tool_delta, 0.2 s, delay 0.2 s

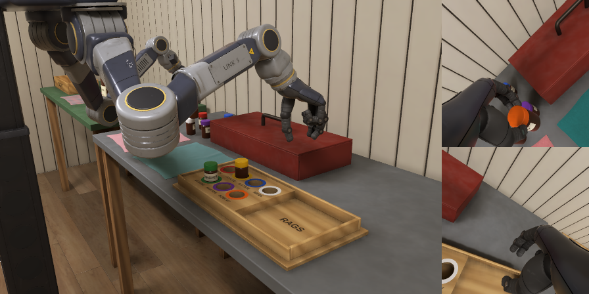R 173 270 887, 0 100 0, 93 0 37, 42, tips 15 18 124, 24 75 125, 6 76 125, -10 40 66, -21 39 60. L -119 316 1520, 0 100 0, -93 0 -37, 29, tips 16 -26 124, 24 -69 125, 6 -70 125, -10 -42 56, -22 -42 51. Base. Camera 474, -1 32 95, 100 4 0

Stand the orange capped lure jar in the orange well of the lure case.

R500500500t500500500i500500500m500500500r500500500l499500499 L605514498499500511485t502472490i499515496m500515495r500500500l501501501 B500500500
